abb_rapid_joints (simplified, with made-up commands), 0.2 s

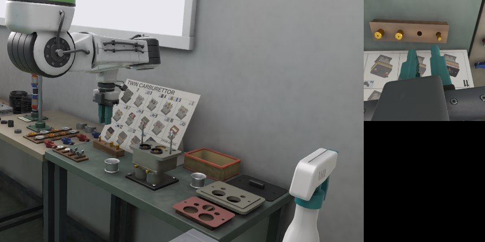R joints -4 89 -103 85 91 -77 -102, 808 377 921, -1 0 -100, -18 98 0, 21. Torso joints 434. Base. Camera -104 -782 1306, 75 62 -24, 65 -75 8
MoveAbsJ [-3.8,89.3,-103.4,84.5,91.0,-76.9,-102.0], v10, fine, tool0;
g_MoveTo 20.6;
Set_torso [433.8];
Set_base [0.0,0.0,0.0];

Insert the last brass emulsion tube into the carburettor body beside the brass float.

MoveAbsJ [-8.6,86.0,-103.9,77.6,89.1,-75.7,-103.4], v200, fine, tool0;
Set_torso [436.4];
